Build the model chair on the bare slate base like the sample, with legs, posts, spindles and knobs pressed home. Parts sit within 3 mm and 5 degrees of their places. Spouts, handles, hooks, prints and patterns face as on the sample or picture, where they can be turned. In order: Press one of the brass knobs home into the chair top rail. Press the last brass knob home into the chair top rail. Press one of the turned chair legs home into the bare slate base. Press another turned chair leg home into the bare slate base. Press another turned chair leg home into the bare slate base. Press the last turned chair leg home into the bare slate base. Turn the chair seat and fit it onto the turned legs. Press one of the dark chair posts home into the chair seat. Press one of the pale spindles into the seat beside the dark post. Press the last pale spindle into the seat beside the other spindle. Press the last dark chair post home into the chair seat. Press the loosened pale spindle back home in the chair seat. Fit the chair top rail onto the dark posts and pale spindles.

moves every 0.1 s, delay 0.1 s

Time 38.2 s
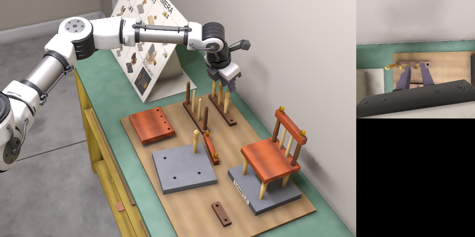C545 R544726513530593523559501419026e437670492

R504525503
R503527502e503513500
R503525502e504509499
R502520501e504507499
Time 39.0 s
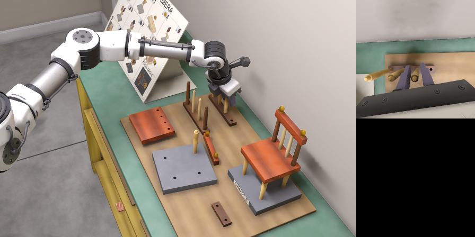C545 R546742515530593522559501419026e439678492

R500500500500500500474
hold
hold
hold
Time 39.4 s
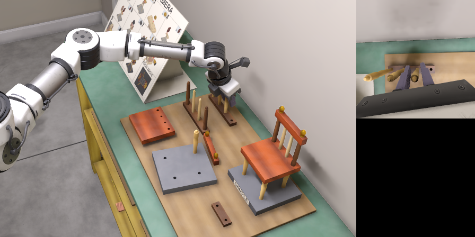C545 R546742515530593522559501419020e439678492

hold
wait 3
R500492500
R499484499
R497478492500501500500
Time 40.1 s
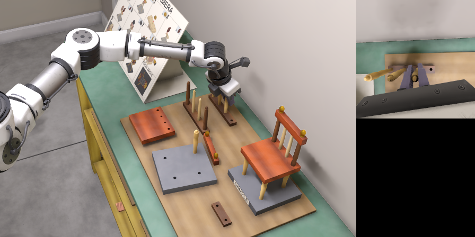C545 R546741515530593522559501419013e439677492

R494479482500503500500
R489482468500504500500e485484504
R485486457500506500500e484483504
R483489450500507500500e485483503
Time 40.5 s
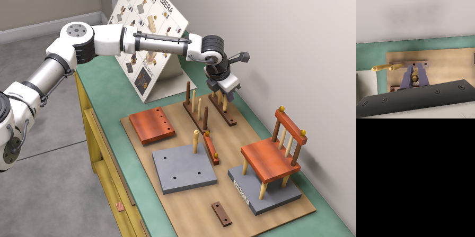C545 R544733508531593522557501418013e436672493

R482493447500508501500
R482495446500508501500
R481497446500508500500
R482498445499508500500e494491500
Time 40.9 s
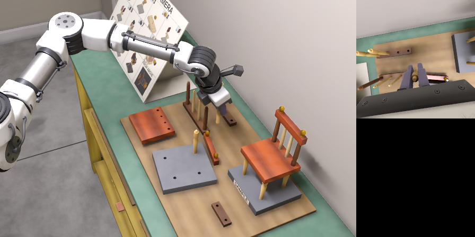C545 R537730487532593519548502412013e430667494

R481499445499508500500e497491499
R482500446500508501500e501492498
R482502448500508501500e503495498
R484506453500506500500e506497497
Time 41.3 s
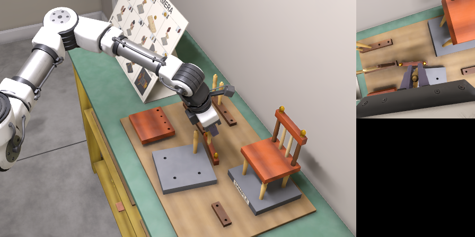C545 R529729465534593515538501407013e428663494

R486510461499505500500e507499497
R491513473e508504498
R496514485500502500500e507506499
R498510495500501500500
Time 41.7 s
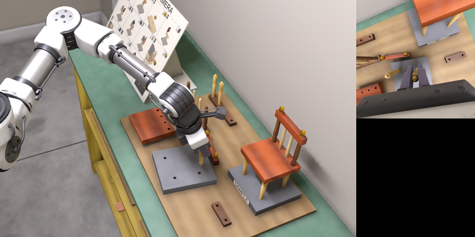C545 R524732449535593513531501405013e431663493

R499504499
hold
hold
hold
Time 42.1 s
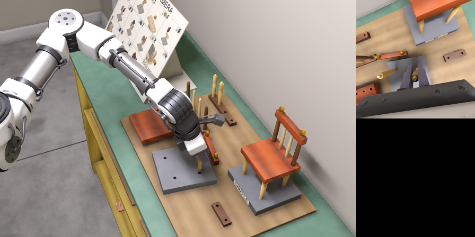C545 R523735448535593512530501405013e431664493

R501502500
R501505499
R501506499
R501506499
R501505500
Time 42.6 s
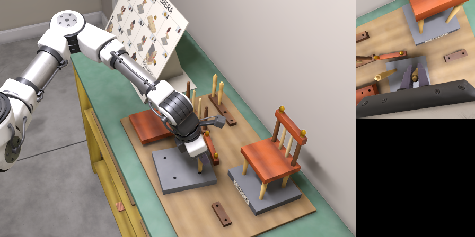C545 R524737447535593512530501405013e432665493

R500505500
R500505500
R500507500
R500510500
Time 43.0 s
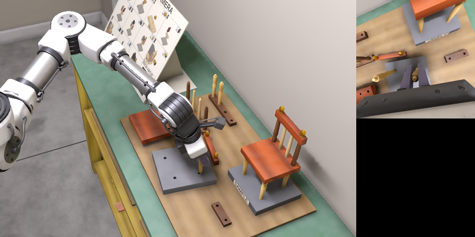C545 R524738447536593512530501405013e432666493

R500514500
R500517500499500502500
R501520500
R501521500
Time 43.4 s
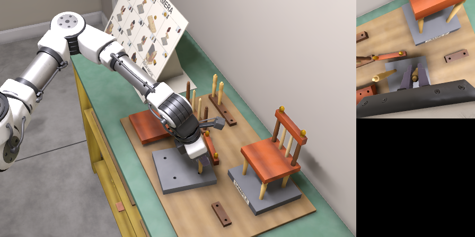C545 R524738447536592512530501405013e433667493

R500521500
hold
hold
R500515500e503503499
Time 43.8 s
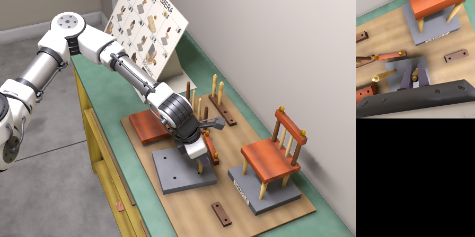C545 R524738447536592513530501405013e433667493

R500509500
R500502500
R500497500
R500496500
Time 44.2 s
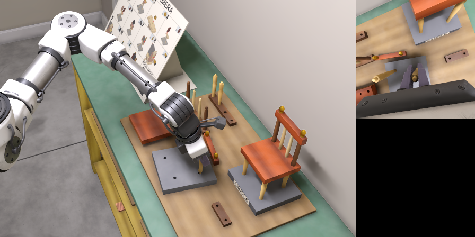C545 R524738447535593512530501405013e433666493

hold
R500499500
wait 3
R499501500
R499502500
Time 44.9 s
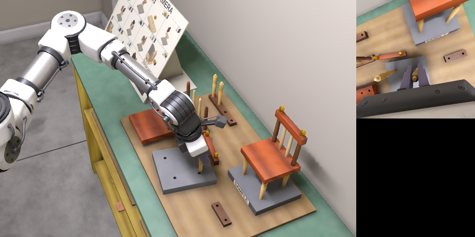C545 R524737447534593512530501405013e432665493

R499503500
R500503500
R500504500
R500506500
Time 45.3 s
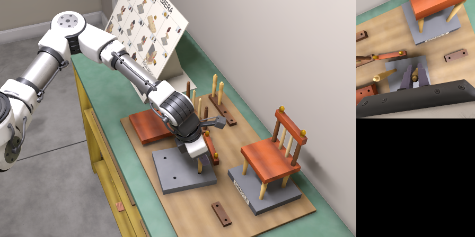C545 R524738447534593512530501405013e432666493

R500507500
R500509500
R501512500500500501500
R501514500
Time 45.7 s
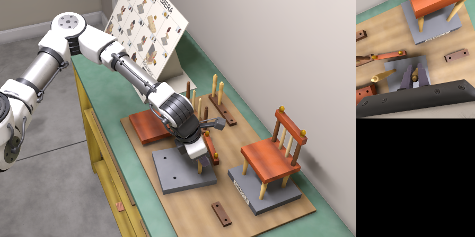C545 R524739447535593512530501405013e433667493

R501516500e504504499
R501516501499500501500
hold
hold
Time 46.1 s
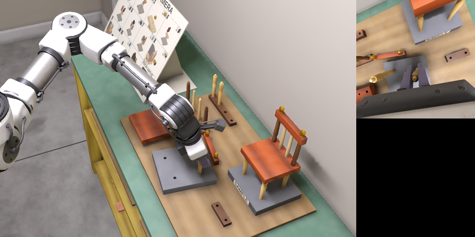C545 R524739447534593512530502405013e433666493

hold
R501518501
R501520501
hold
hold
